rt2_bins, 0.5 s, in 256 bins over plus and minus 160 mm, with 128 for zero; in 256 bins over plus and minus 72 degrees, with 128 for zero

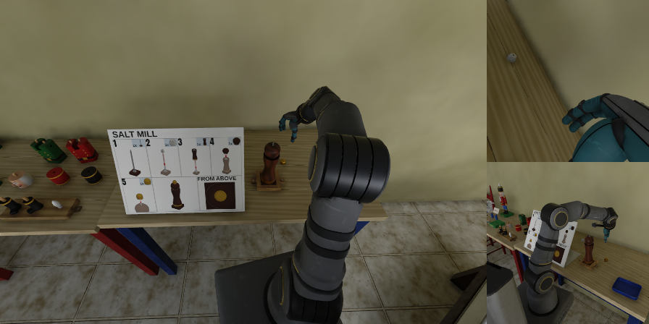R 531 -151 976, 0 0 -100, 99 16 0, 57, tips 13 4 105, 20 74 105, 6 74 106. Base. Camera 17 140 1446, 65 -16 -74, -23 -97 0

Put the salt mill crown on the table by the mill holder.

0 86 180 164 128 128 111 32 128 125 128 128 132 128 128 132 128 128 128 128
